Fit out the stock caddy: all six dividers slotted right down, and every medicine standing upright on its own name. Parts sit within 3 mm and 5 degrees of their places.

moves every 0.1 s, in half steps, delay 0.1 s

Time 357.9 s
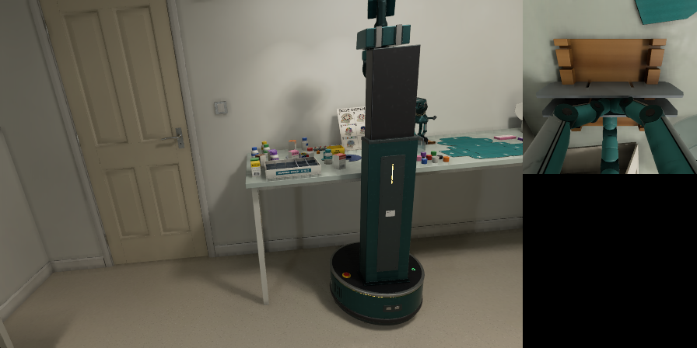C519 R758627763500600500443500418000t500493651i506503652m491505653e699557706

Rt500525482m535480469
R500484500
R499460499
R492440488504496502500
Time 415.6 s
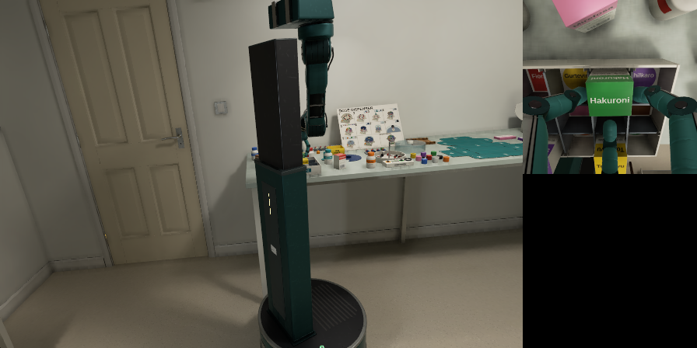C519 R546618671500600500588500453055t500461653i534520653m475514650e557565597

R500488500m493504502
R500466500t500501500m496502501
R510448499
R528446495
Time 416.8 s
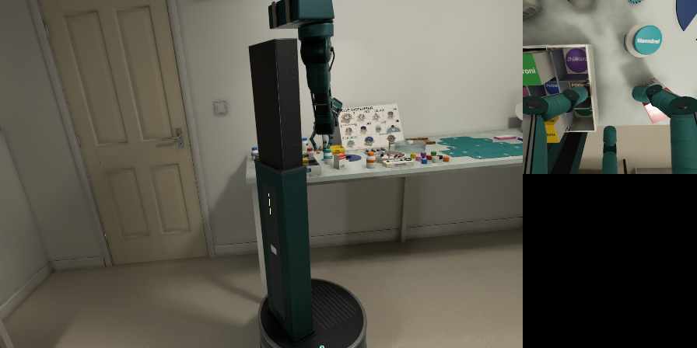C519 R580608665500600500587500451064t500460653i535520653m465520652e570563597

R597512483500502500500
R581508486
R554506490
R523502495
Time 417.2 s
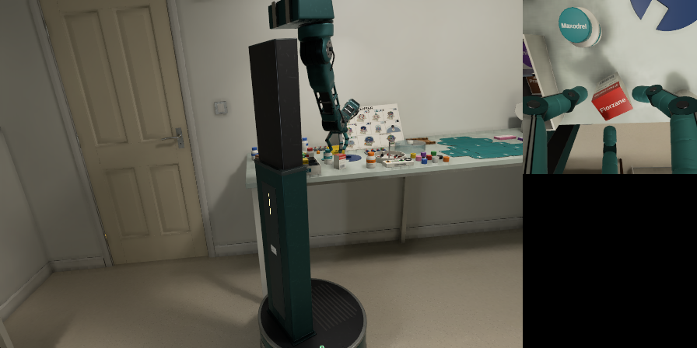C519 R600610662499600500587501450064t500460653i535520653m465520652e579560599

hold
hold
hold
hold
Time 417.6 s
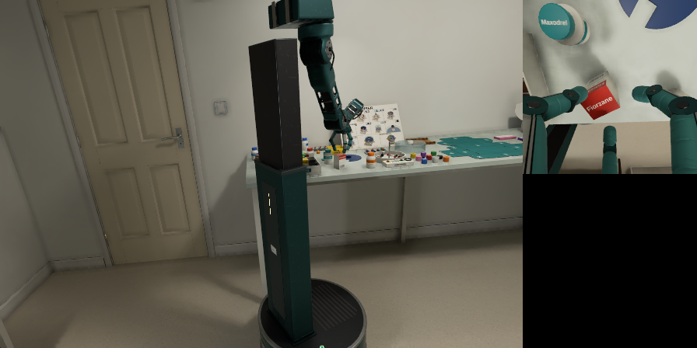C519 R603611661500600500587500450064t500460653i535520653m465520652e581560599

R500512500
R500522500
R500532500
R500538500t500503500i497498500m502499500
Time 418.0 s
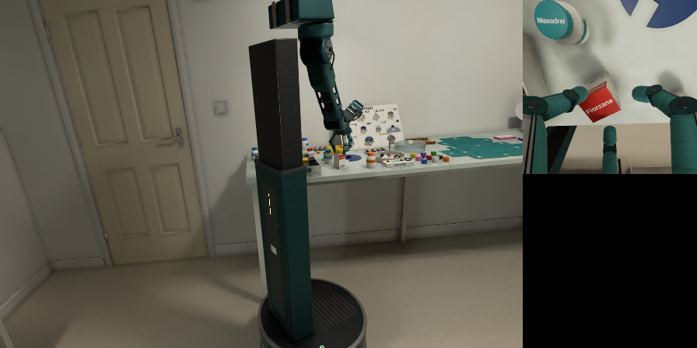C519 R603613661500600500587500450064t500460653i535520653m465520652e580560599

R500528500t500509500i495497500m507496500
R500514500t500505500m504497500
Rt500505500i495497500m504497500
Rt500504500i495497500m504497500
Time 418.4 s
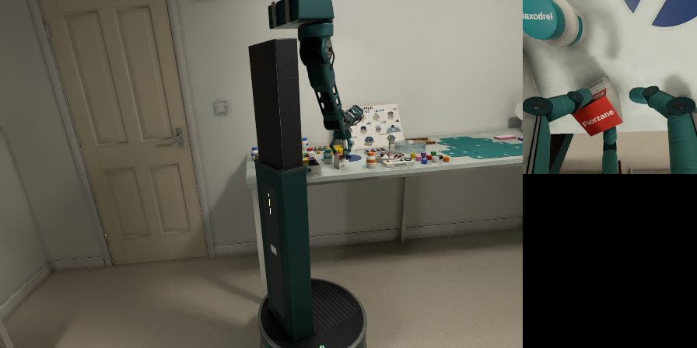C519 R603619661500600500587500450053t500466653i531518653m470518653e580560599

Rt500503499i497498499m503498499
Rt500506498i494496497m508495497
Rt500509496i490494495m512493495
Rt500510497m512493496
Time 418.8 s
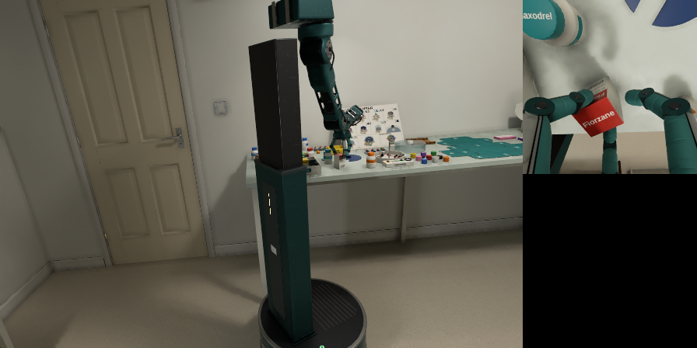C519 R603619661500600500587500450047t500468652i526515652m471517652e580560599

R500496500t500511497i493496498m513493496
R497478500500502500500t500510497i497498500
R487456501
R466438505500506500500
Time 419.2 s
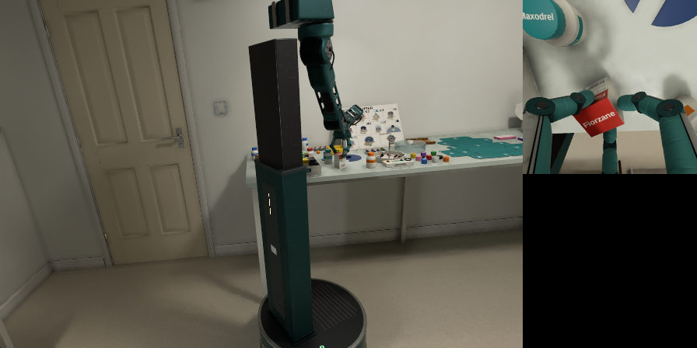C519 R603617661500600500586500450039t500469652i517510648m472516652e580560598

R443430510500510500500
R425436514500512500500
R413448516500514500500
R406462515499516501500
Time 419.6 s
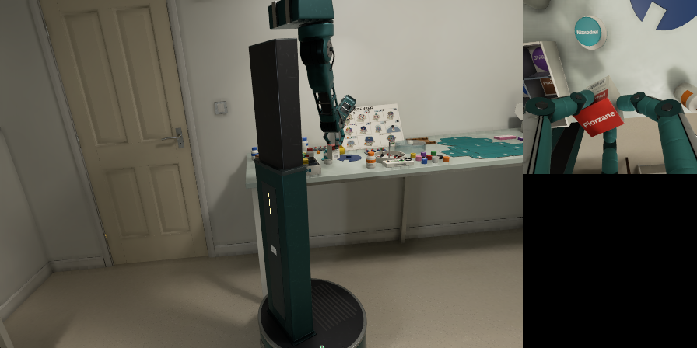C519 R592603663500600501583500444038t500469652i516509648m472516652e575562597

R405470516499516501500
R402476516500516500500
R401480517500516500500
R401484517501518501500
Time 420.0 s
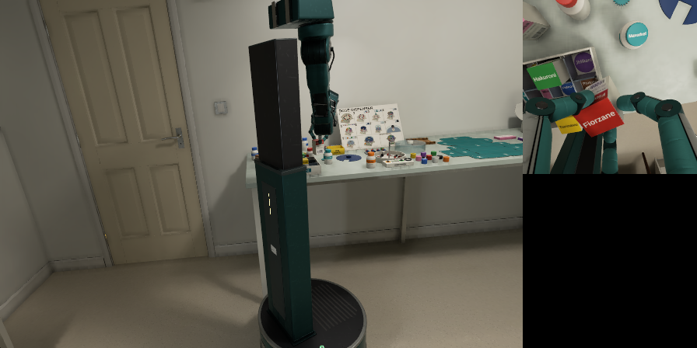C519 R571596666501600500576499435038t500469652i516509648m472516652e566564597

R401486517501518501500
R401490517499516501500
R401494517499516501500t500509497i501501500m512494496
R401500517501516501500
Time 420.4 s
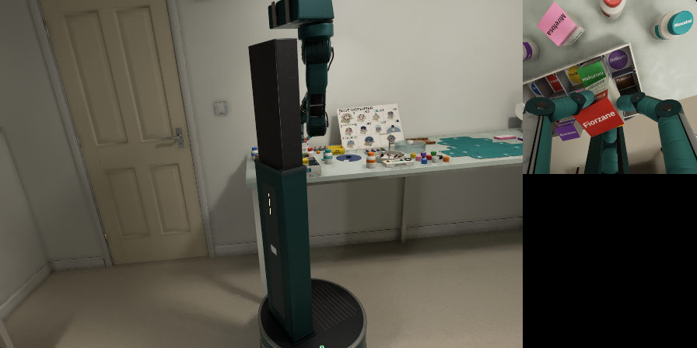C519 R549593670500600500567499426038t500469652i516509648m472516652e557564597

R401508517501516501500
R406520515500516500500m513493496
R419532514500514500500
R445540509501510501500
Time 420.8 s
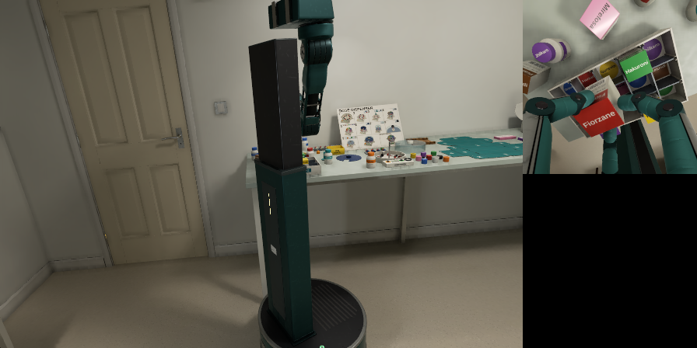C519 R528595673500600499557499418039t500469652i517510648m472516652e549563599

R473542504i499499500
R492528500
hold
hold
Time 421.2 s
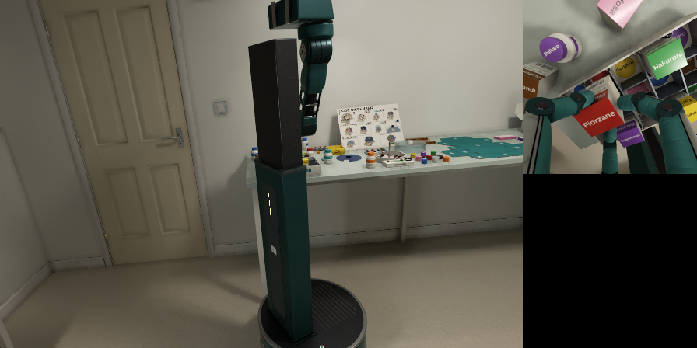C519 R520603674500600500554500416038t500469652i517510648m472516652e546564598

R501506501
R500516503
R499530501i501501501m512494496
R499540501t500508498m512494496
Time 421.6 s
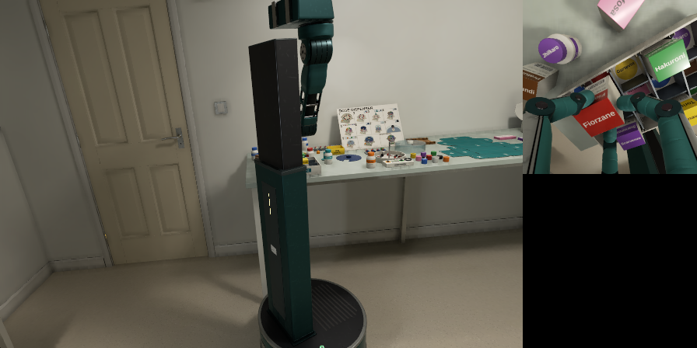C519 R520605674500600500554500416038t500469652i516509648m472516652e546564598

R500546500m512494496
R501544499i501501500m511494496
R501536499t500508498i502501500m510495497
R500524500t500506498m508496498
